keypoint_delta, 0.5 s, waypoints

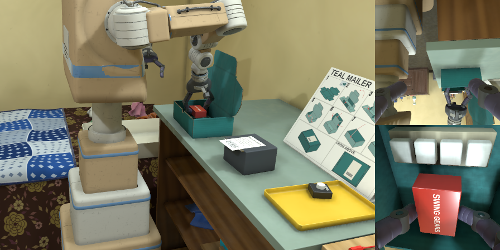R 64 461 1466, 2 92 40, -95 14 -27, 40, tips 0 -28 146, 0 28 147. L -137 414 1789, 27 57 -78, 95 0 33, 70, tips 0 44 146, 0 -43 147. Base. Camera 1336, 2 34 94, 100 -5 0

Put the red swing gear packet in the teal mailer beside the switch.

R499527500487502496515497504t500509498i500486496 L500500500496500499504500502t500499500i500500500 B500500500
